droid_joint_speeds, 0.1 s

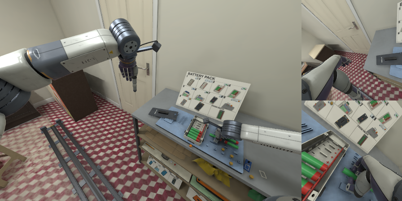R joints 41 94 -68 124 36 -68 101, 403 -492 12, 0 0 -100, 64 -77 0, 9, tips 17 30 107, 18 65 108, 6 43 74, -10 40 66, -21 39 60. L joints 111 11 -83 82 -106 91 -110, 589 -40 341, 0 0 -100, -100 0 0, 96, tips 15 12 123, 21 -106 124, 4 -106 125, -13 -107 122, -28 -104 102. Torso joints 681. Base. Camera 135 -20 559, 79 -18 -58, -23 -97 0

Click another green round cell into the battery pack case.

[0.00, 0.00, 0.00, 0.00, 0.00, 0.00, 0.00, 0.91, 0.000, 0.000, 0.000, 0.000, 0.000, 0.000, 0.000, 0.000, 0.000, 0.000, 0.000, 0.000, 0.000, 0.000, 0.000, 0.00, 0.00, 0.00, 0.00, 0.00, 0.00, 0.00, 0.00, 0.000, 0.000, 0.000, 0.000, 0.000, 0.000, 0.000, 0.000, 0.000, 0.000, 0.000, 0.000, 0.000, 0.000, 0.000, 0.000, 0.000, 0.000, 0.00]
